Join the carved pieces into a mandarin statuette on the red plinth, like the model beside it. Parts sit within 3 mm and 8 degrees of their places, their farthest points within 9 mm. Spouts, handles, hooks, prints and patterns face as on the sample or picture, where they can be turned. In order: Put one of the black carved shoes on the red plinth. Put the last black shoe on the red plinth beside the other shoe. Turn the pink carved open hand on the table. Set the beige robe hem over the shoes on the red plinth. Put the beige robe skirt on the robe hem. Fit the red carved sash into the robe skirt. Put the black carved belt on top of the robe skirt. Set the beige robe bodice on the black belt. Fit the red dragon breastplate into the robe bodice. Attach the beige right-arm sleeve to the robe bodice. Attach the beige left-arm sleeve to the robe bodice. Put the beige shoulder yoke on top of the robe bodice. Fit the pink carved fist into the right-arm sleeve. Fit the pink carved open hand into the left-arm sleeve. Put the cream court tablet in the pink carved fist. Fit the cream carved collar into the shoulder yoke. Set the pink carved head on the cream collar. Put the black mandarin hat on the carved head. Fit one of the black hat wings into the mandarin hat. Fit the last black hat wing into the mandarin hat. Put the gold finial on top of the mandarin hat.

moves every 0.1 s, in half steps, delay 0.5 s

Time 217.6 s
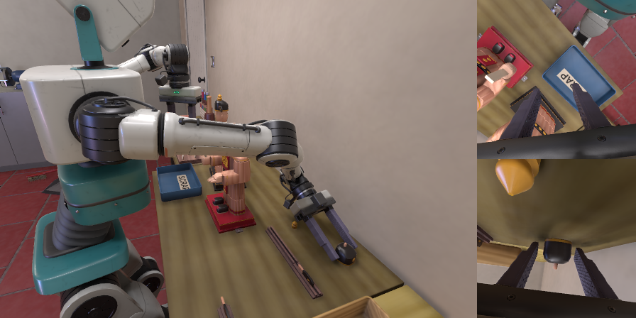C524 R578622375544551426586500551065e525542371 L459570453500600500404500527057e419508517

R505490512551500531500
R504498514555500533500
R503500515555500533500
R502500517555500533500
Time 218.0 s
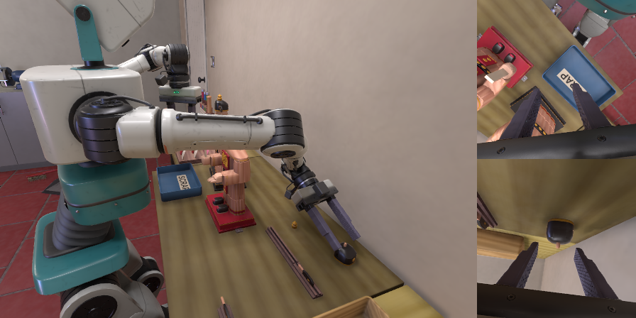C524 R579612376543554428586500551065e527536367 L459570453500600500404500527057e419508517

R502496517555500533500
R503494515552500530500
R502496513540500523500
R501498507526500515500
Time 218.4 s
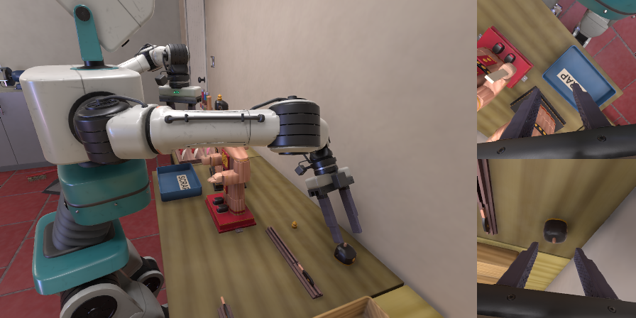C524 R579610378527585455586500552065e528527349 L459570453500600500404500527057e419508517

R500498504512500507500
hold
hold
hold
